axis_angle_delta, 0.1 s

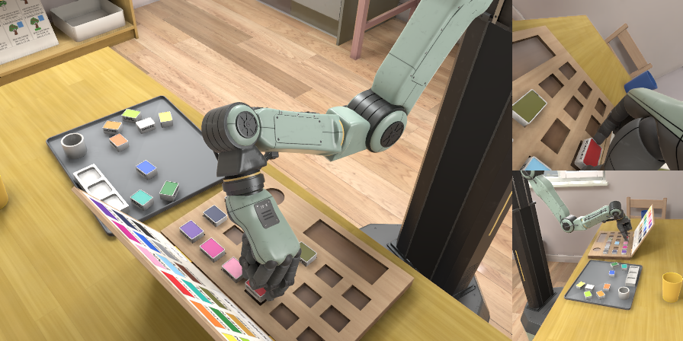R 633 166 922, 27 5 -96, -21 98 -1, 21, tips 20 28 149, 20 82 150, 8 54 78, -13 51 69. Base. Camera 865 564 1607, -36 -64 -68, -87 49 0

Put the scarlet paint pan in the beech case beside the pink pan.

position: 0.1 -0.1 -0.4; rotation: 0.87 -0.49 0.01 0.5; gripper: 0.5; thumb: 0.0 0.7 -0.1; index: 0.1 -0.7 -0.1; middle: 0.0 -0.1 0.1; ring: 0.0 0.0 0.0
